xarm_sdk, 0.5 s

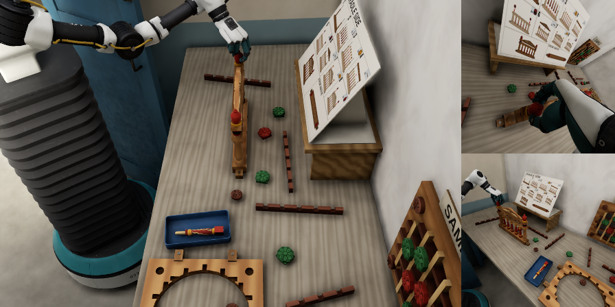R 633 -263 241, 0 0 -100, 27 -96 0, 25, tips 16 27 124, 25 65 125, 7 67 125, -10 42 57, -22 42 51. Base. Camera 42 -1302 1024, 31 61 -73, 86 -51 -6
arm.set_servo_cartesian([632.8, -262.6, 240.6, -179.9, -0.1, 15.5])
arm.set_gripper_position(218)
arm.move_thumb(16.0, 26.6, 124.4)
arm.move_index(24.6, 65.5, 125.2)
arm.move_middle(6.8, 67.0, 125.0)
arm.move_ring(-9.7, 41.7, 56.7)
arm.move_little(-21.9, 41.7, 51.2)
base.move(0.0, 0.0, 0.0)

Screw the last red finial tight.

arm.set_servo_cartesian([631.7, -264.4, 241.7, -179.9, 0.0, 5.1])
arm.set_gripper_position(85)
arm.move_thumb(15.2, 39.0, 121.3)
arm.move_index(22.9, 59.7, 123.5)
arm.move_middle(6.4, 60.9, 122.9)
arm.move_ring(-10.7, 42.9, 55.5)
arm.move_little(-21.7, 42.1, 50.8)
